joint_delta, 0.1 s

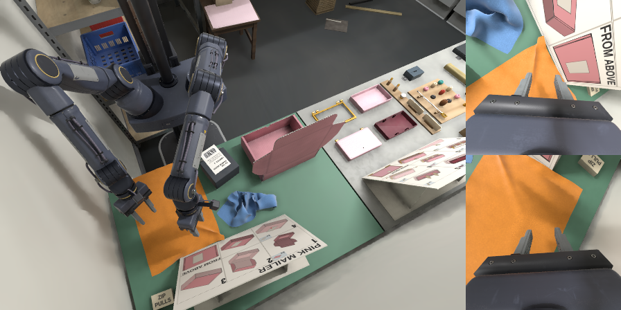R joints 6 33 -6 107 -34 12 -18, 545 -267 899, 46 6 -89, 52 -83 21, 46. L joints -28 77 4 38 -33 61 96, 662 -111 912, 30 -3 -95, 78 -57 26, 46. Torso joints 530. Base. Camera 859 -40 1754, -42 16 -89, 41 91 -3

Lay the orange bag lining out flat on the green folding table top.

R434445424630534400585500 L453483472567442450449500
